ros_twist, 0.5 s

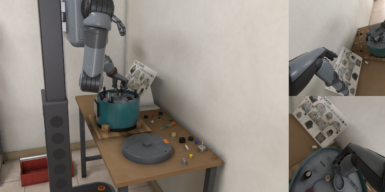R 258 113 186, 1 0 -100, 97 26 1, 5, tips 17 34 124, 24 54 124, 6 56 125, -14 43 57. L 331 491 487, 0 0 -100, -76 65 0, 96, tips 17 13 122, 29 -106 123, 6 -107 125, -18 -107 121. Base. Camera -178 -1300 682, 37 87 -33, 93 -37 5

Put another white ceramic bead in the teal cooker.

right_twist: {linear: {x: 0.001, y: 0.000, z: -0.012}, angular: {x: 0.00, y: 0.00, z: 0.00}}
right_gripper: {position: 0.004}
right_thumb: {thumb_x: -0.001, thumb_y: -0.035, thumb_z: 0.011}
right_index: {index_x: 0.002, index_y: 0.014, index_z: 0.004}
right_middle: {middle_x: 0.000, middle_y: 0.023, middle_z: 0.011}
right_ring: {ring_x: 0.000, ring_y: 0.000, ring_z: 0.000}
left_twist: {linear: {x: 0.000, y: 0.000, z: 0.000}, angular: {x: 0.00, y: 0.00, z: 0.00}}
left_gripper: {position: 0.096}
left_thumb: {thumb_x: 0.000, thumb_y: 0.000, thumb_z: 0.000}
left_index: {index_x: 0.000, index_y: 0.000, index_z: 0.000}
left_middle: {middle_x: 0.000, middle_y: 0.000, middle_z: 0.000}
left_ring: {ring_x: 0.000, ring_y: 0.000, ring_z: 0.000}
cmd_vel: {linear: {x: 0.000, y: 0.000}, angular: {z: 0.000}}
